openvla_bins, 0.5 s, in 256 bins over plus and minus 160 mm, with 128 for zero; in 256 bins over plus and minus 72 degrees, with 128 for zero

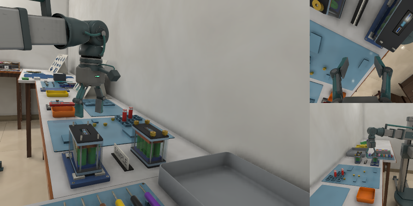R -198 25 646, -9 98 20, -50 13 -86, 66. Base. Camera 1086, 9 -98 -19

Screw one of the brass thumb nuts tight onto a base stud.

115 140 186 131 95 121 176 128 128 128
